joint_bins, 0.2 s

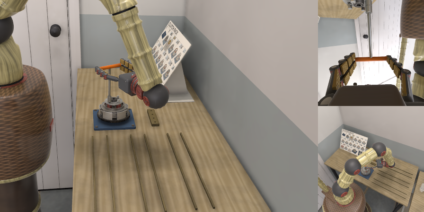R joints 20 38 34 84 40 110 15, 422 39 1054, -54 84 2, -84 -54 0, 93. Torso joints 276. Base. Camera 469 -1273 1544, 10 89 -44, 100 -8 6

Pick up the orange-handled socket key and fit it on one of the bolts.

128 129 128 128 128 129 127 219 128 128 128 128
